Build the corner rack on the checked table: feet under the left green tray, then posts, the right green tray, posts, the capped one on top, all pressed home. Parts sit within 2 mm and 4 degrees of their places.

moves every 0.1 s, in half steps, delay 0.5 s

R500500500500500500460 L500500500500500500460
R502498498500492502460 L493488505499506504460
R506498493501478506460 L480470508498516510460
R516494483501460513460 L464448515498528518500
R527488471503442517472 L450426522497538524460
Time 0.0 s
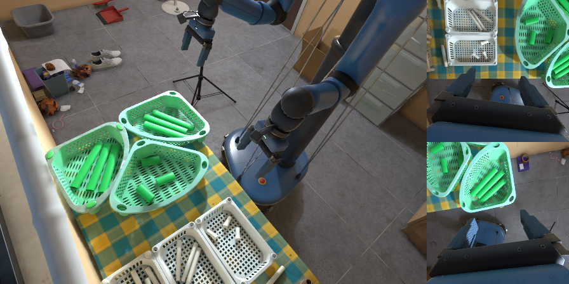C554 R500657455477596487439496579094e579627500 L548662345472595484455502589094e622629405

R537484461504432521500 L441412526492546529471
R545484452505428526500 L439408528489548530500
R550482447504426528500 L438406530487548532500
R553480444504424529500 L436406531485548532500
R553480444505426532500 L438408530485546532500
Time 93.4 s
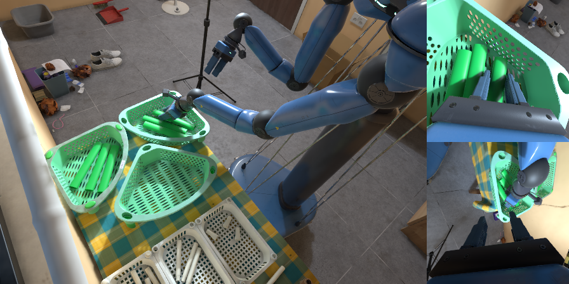C554 R521683464455580460440440448049e611672456 L472729441440576523536500593035e566659380

L500500500500500498497
L500500500500500500497
L500500500500500500497
L500500500500500500497
L500496500500500500497
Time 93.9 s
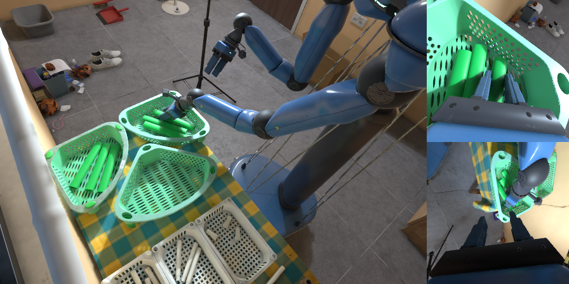C554 R521683464455580460440440448049e611672456 L472729442440577523536500593032e566658380

L500482500500500500497
L500464500500500500497
L501442496502492498497
L500424492507482495497
L498418473518460492497
L494420450527438489497
L492422433531428490497
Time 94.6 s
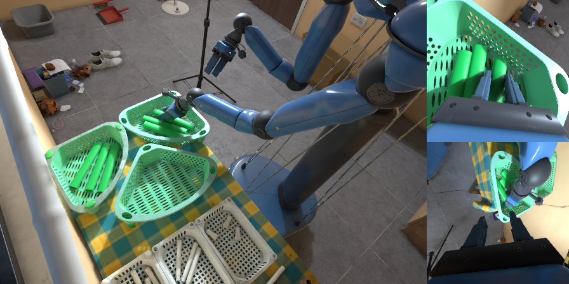C554 R521683464455580460440440448049e611672456 L472727442440577524536499593031e566659379

L492426423530428492497
L492432414532430495497
L490436412531430496497
L491442408531428498497
L489444406531428500500
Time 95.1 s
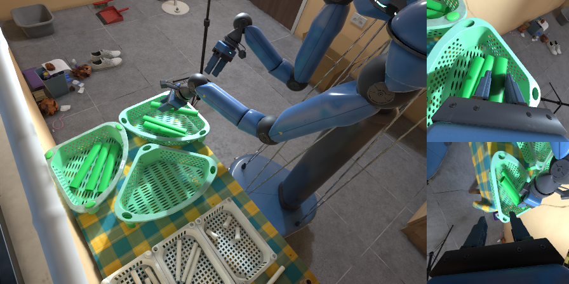C554 R521683464455580460440440448049e611672456 L471708435439578516508486599031e569661376

L490448404530426502497
L488450401531424507497
L489456399532422511497
L489460397532422513497
L489466397532422515497
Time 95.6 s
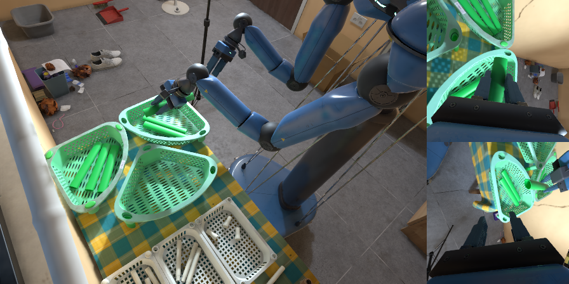C554 R521683464455580460440440448049e611672456 L469689412438578498446459573031e570663371

L489474399531420517500
L488482401528422520497
L489488406528424522497
L491494408527424526497
L491500410526422530500
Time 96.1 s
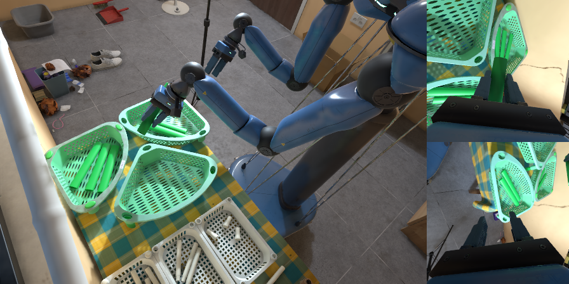C554 R521683464455580460440440448049e611672456 L467676385441578479420441506031e567663366

L490506414524424532497
L489512416523426534497
L490518420521426535500
L492522425520426539497
L491526428518428541497
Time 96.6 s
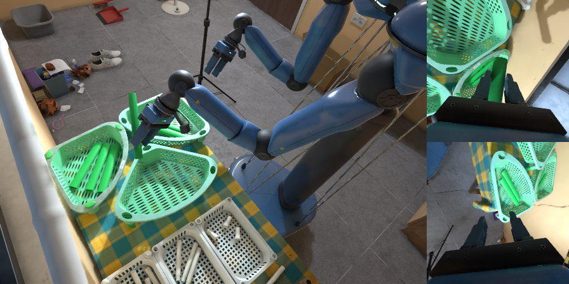C554 R521683464455580460440440448049e611672456 L464672358449575459456436437031e563662361

L492532433516428542497
L494536440515428546500
L496540444512430548497
L497540456509436545497
L498538469508444541500
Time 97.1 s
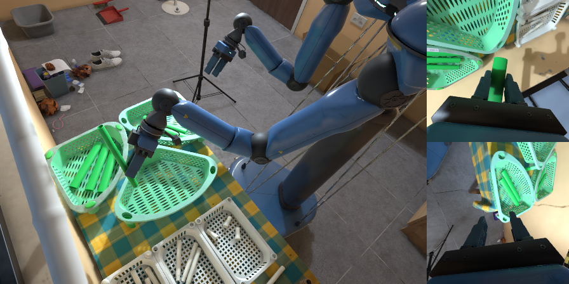C554 R521683464455580460440440448049e611672456 L461676335461571442532451419031e559660357

L499536485504464528500
L501530496501482513500
L502518500501494504500
hold
hold
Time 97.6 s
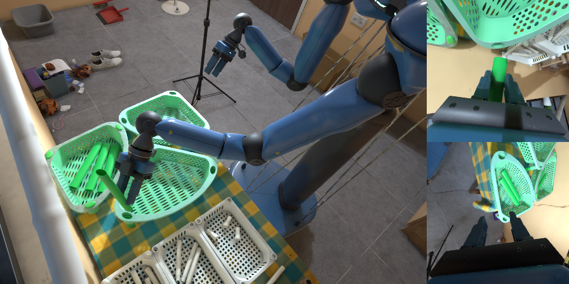C554 R521683464455580460440440448049e611672456 L459687319476565428590487457031e553657354

hold
hold
hold
hold
hold
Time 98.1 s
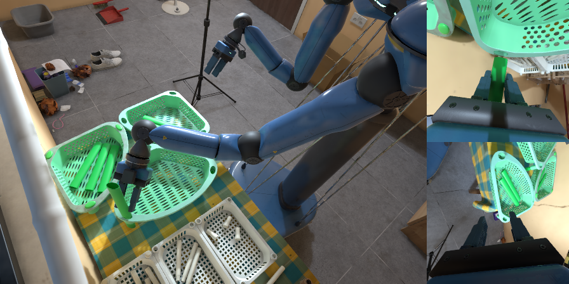C554 R521683464455580460440440448049e611672456 L459693317480564426597500474031e550655354

hold
L500504502500504502500
L500510502502510502500
L502512502502512502500
L500508502501512504500
L500506502
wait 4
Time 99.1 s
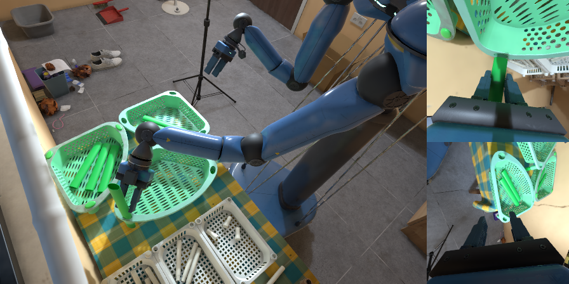C554 R521683464455580460440440448049e611672456 L459695317475564428595501469031e553657353

L502502498
L502504498
L500508500
L500508500
L500506500
L500504500
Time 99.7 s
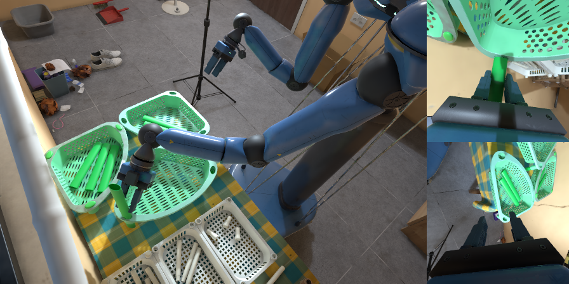C554 R521683464455580460440440448049e611672456 L459696317472564429594503466031e555658353

hold
hold
L500506500
L500514500
L500518500
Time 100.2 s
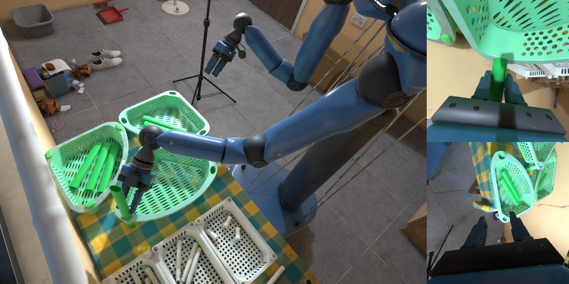C554 R521683464455580460440440448049e611672456 L459698317472564428594502466031e555659353

L502516500
hold
hold
L500500500
L500498500
L500496500
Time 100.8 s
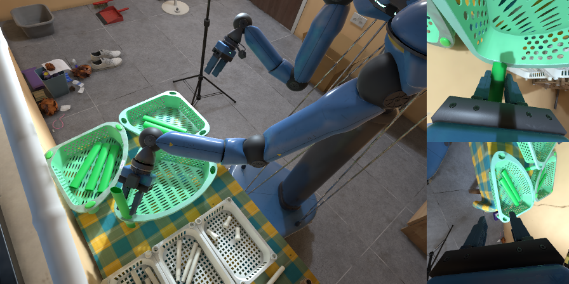C554 R521683464455580460440440448049e611672456 L459701317472564428594502466031e555658353

hold
hold
hold
hold
hold
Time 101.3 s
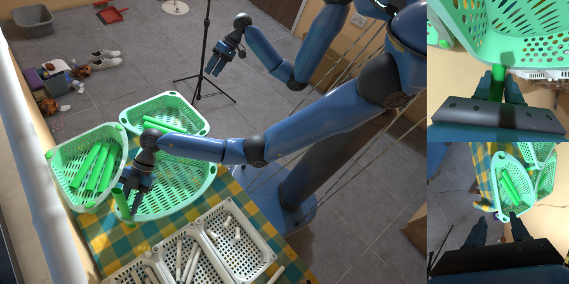C554 R521683464455580460440440448049e611672456 L459701317472564429594502466031e555658353

hold
L500500500
hold
hold
L500498500500500500519
hold
hold
L500500500
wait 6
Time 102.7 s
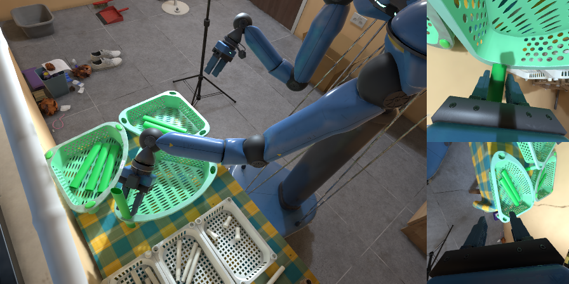C554 R521683464455580460440440448049e611672456 L459701317472564429594502466043e555658353

hold
hold
hold
L506484511500500500497
L509466524500502498500
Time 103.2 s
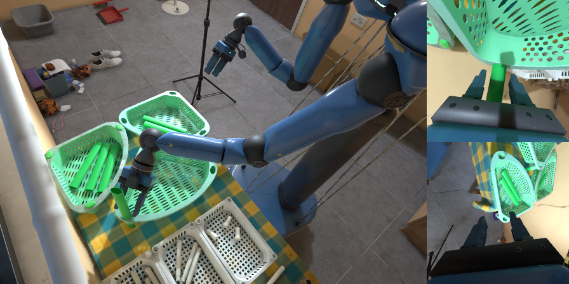C554 R521683464455580460440440448049e611672456 L459701317472564429594502466050e555658353

L514450540498512491500
L517438553496522483500
L517444565490542469500
L515458575487560456497
L512470580483568454500
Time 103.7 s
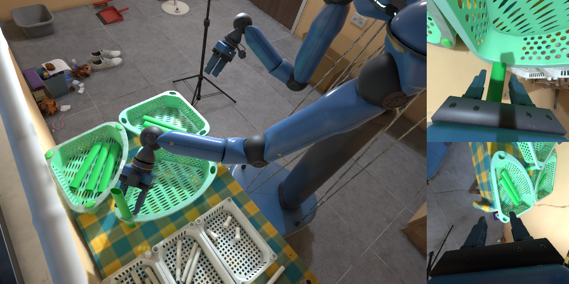C554 R521683464455580460440440448049e611672456 L460699319472564429594502465050e555659353

L509478584481570455497
L508484586481570457500
L508490588478572459496
L508496586475572462500
L506498585475572464500
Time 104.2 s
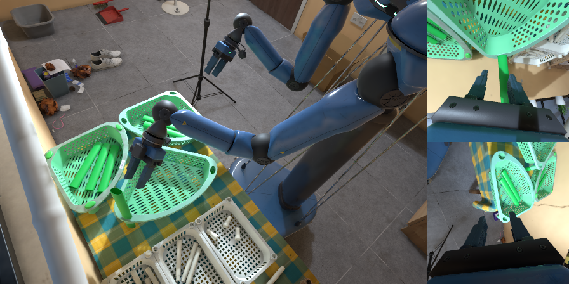C554 R521683464455580460440440448049e611672456 L464685336464568436571476434044e561662357

L504500585475574466500
L504504585474574468500
L505508583472574469500
L505510583471574473500
L503514580470576477500
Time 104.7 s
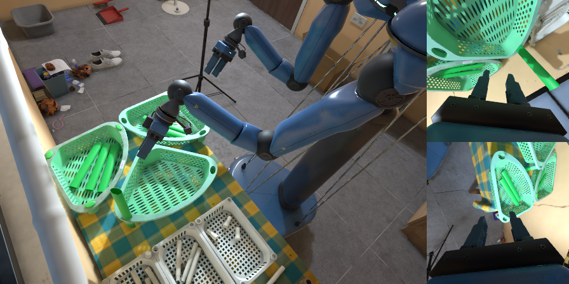C554 R521683464455580460440440448049e611672456 L466682360452572450500443418037e566663362

L504516579468576479500
L504518577467576481500
L502520576468578485500
L501524574468578487500
L501526572465576491500
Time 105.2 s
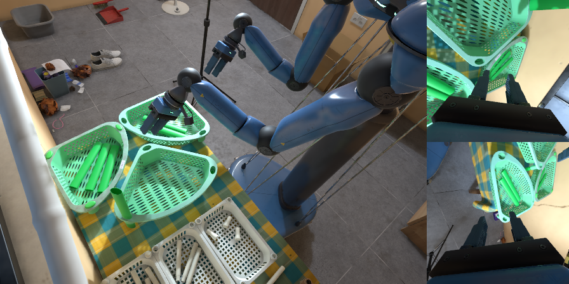C554 R521683464455580460440440448049e611672456 L467684384444576468435436460037e568663367

L501528570464576494500
L500532567464578494500
L498534565465578499500
L499536563465578501500
L498540559464576505500
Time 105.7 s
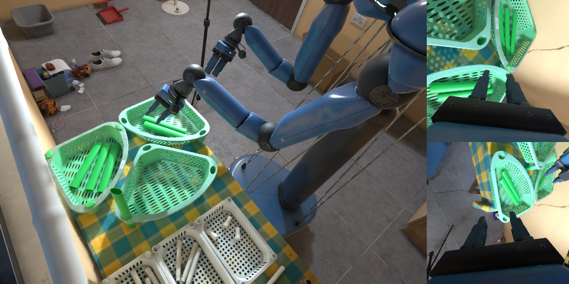C554 R521683464455580460440440448049e611672456 L468690405439578487423447536037e569663370

L497544554466576507500
L497550544467574509500
L494550536469568512500
L493544521478548510500
L494534509489528506500
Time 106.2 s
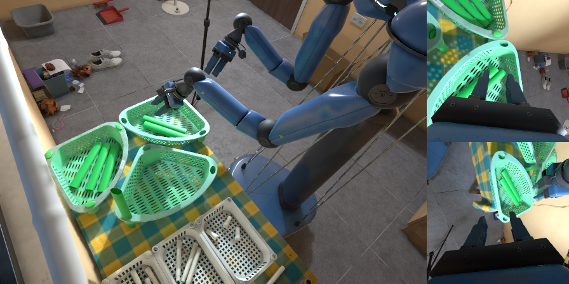C554 R521683464455580460440440448049e611672456 L467700423438578505472472592037e569662373

L498518502495514503500
hold
hold
L500500500
hold
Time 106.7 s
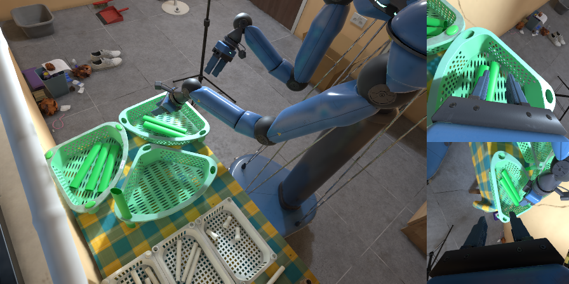C554 R521683464455580460440440448049e611672456 L466712433439577520530499596037e567661375

hold
hold
hold
hold
L496514499500498500500
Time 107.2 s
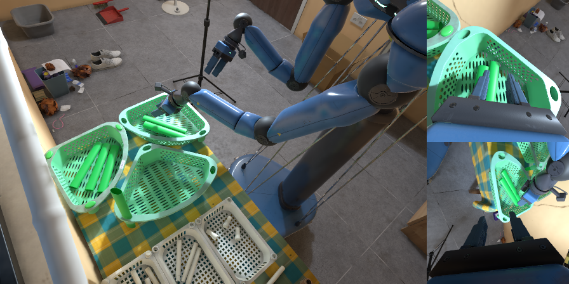C554 R521683464455580460440440448049e611672456 L466714433439576521533500594037e567661375

L492532498500496500500
L490544498500496500500
L490548500
L492540500500498500500
L496530501
L498520502
L500520498
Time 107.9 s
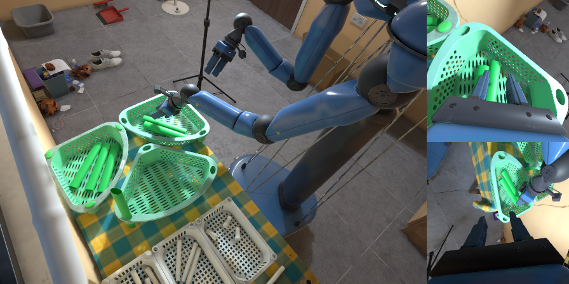C554 R521683464455580460440440448049e611672456 L465719433439576520531500595037e565660376

L498512500
hold
hold
L502498500500500500497
L502498500500500500497
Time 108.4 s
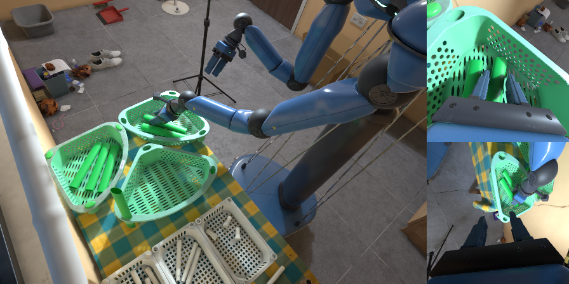C554 R521683464455580460440440448049e611672456 L463728433439577519530500595037e561656379

L500500500
L500500500500500498497
hold
L500500500500500500497
hold
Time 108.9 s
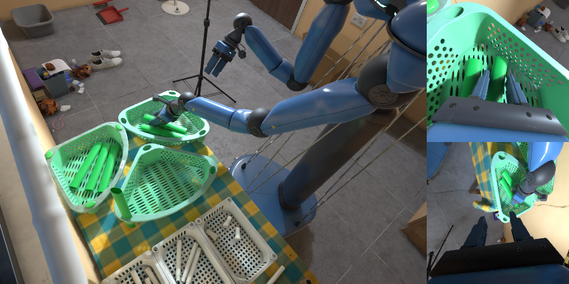C554 R521683464455580460440440448049e611672456 L463729434439576520530500595037e560656379

L500498500500500500497
L500498500500500500497
L500500498500500500497
L500500498500500500497
L500500500500500500497
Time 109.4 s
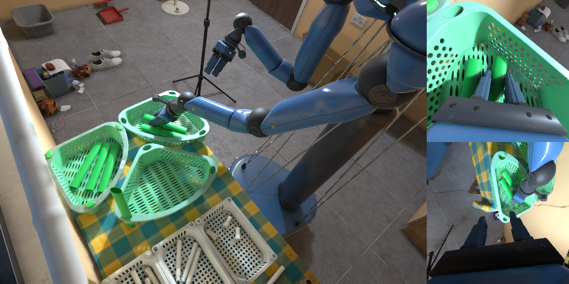C554 R521683464455580460440440448049e611672456 L463729434439577520530500595032e560656379

L500500500500500500497
L500496500500500500497
L500482500500500500497
L500464500500500500497
L500440498504494499497
L501420494511486494497
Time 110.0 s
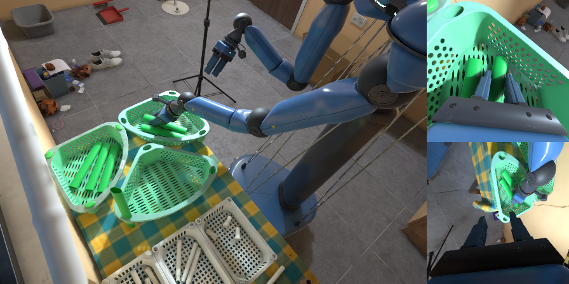C554 R521683464455580460440440448049e611672456 L463729433439577520530500595032e560656379

L504410480526468485497
L508408463540450476497
L509414449549442472497
L509420439551438470497
L508428432552438468497
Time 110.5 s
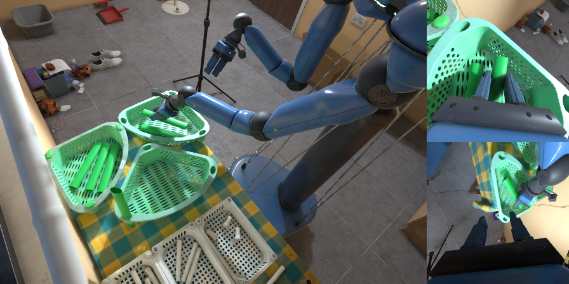C554 R521683464455580460440440448049e611672456 L463719433439577520527497596032e563658377

L508438432552438468497
L507446430552438468497
L505452429552438466497
L503462429554440467497
L500472431554442467497
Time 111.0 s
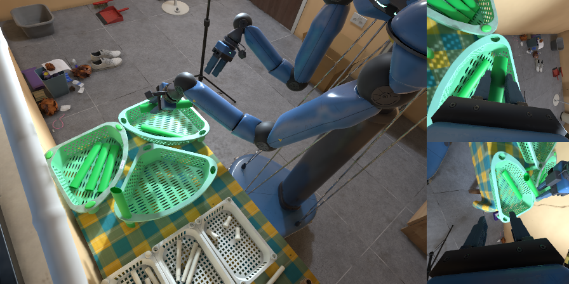C554 R521683464455580460440440448049e611672456 L465695421447581525475457587031e566662370

L498484432555442465497
L495492436555444463497
L494506440555448463497
L494520443555450463497
L494536454553454464497
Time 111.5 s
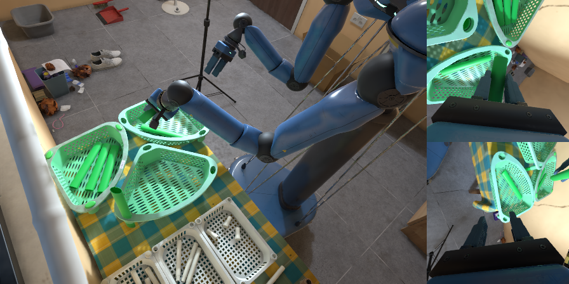C554 R521683464455580460440440448049e611672456 L467682401455581538423443529031e565663360

L493546464550460468497
L496546481533474478497
L499538494514488491497
L500522500503496497500
hold
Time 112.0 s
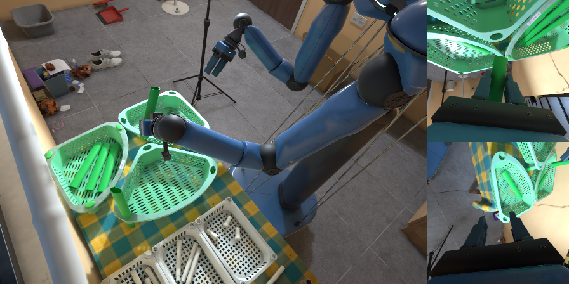C554 R521683464455580460440440448049e611672456 L466683385458571557411478461031e567665351

hold
hold
hold
hold
hold
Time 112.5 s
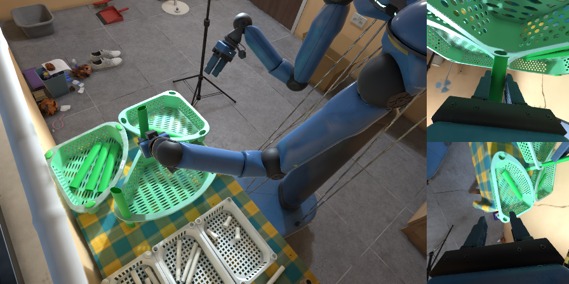C554 R521683464455580460440440448049e611672456 L465693381457564564417500444031e569666348

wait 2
L500504500502508500500
L500508500502514498500
L500512500503516497500
L502512500500516498500
L502504500500510498500
L502500500
hold
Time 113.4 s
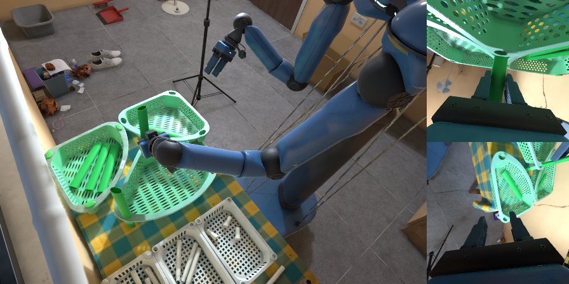C554 R521683464455580460440440448049e611672456 L465693381459564565416500446031e568665348

hold
L500500500500500502500
hold
L500504500
L500506500
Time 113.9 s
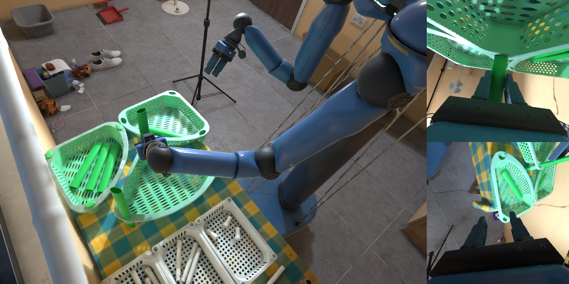C554 R521683464455580460440440448049e611672456 L465695381467564569411503455031e564663346

L500508500
L500508500
hold
hold
hold
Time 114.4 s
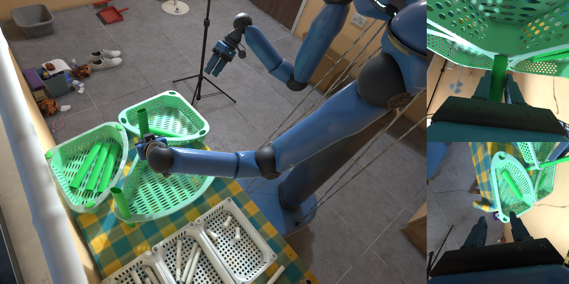C554 R521683464455580460440440448049e611672456 L465696381467564569410502455031e564663346

L500508500
L500514500
L500516500
L500516500
hold
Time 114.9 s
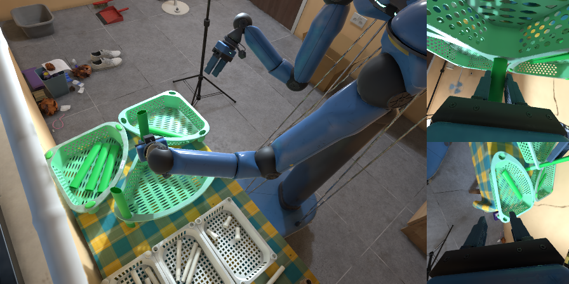C554 R521683464455580460440440448049e611672456 L465697381467564569411502455031e564663346

hold
L502498500
L502496500
hold
L500498500
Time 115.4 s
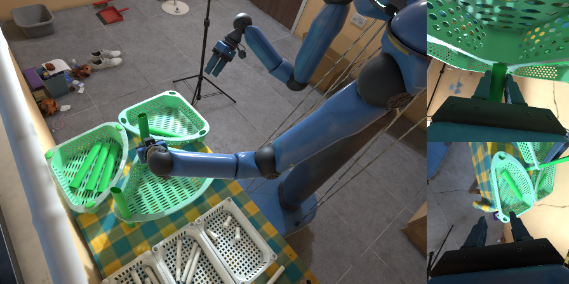C554 R521683464455580460440440448049e611672456 L465701381467564570411502455031e564663346

hold
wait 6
L500500500500502500519
hold
L500498500500500500500
hold
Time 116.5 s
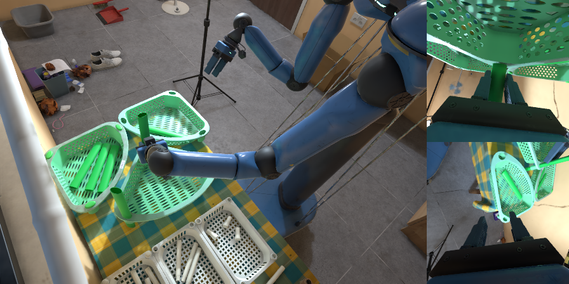C554 R521683464455580460440440448049e611672456 L465701381467564569411502455031e564663347

hold
L500500500
hold
hold
L504480493500500500497
L507458485500500500497
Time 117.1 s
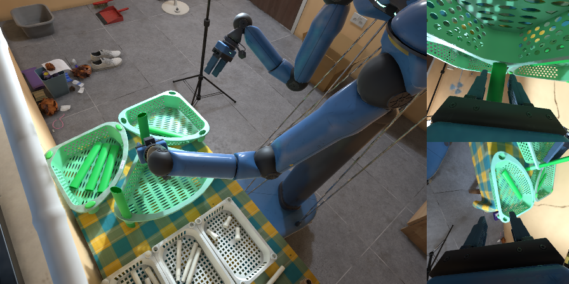C554 R521683464455580460440440448049e611672456 L465700381467564570410502456050e564663346

L511436478500502502500
L514418470496504507500
L518406471488512518497
L520402476480520528500
L524402485469530538497
L526406495463538547500
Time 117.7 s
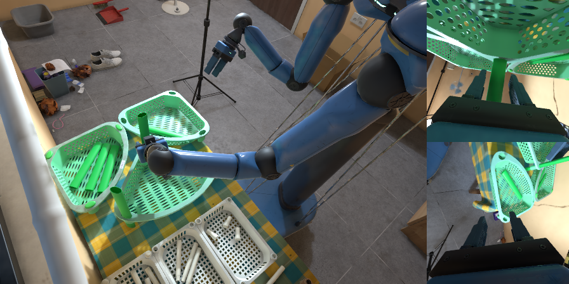C554 R521683464455580460440440448049e611672456 L466696380467564569410502456050e564664346

L525422509456544552496
L520442523452546553500
L514468538450548553500
L510496549448548550500
L504522560447548546500
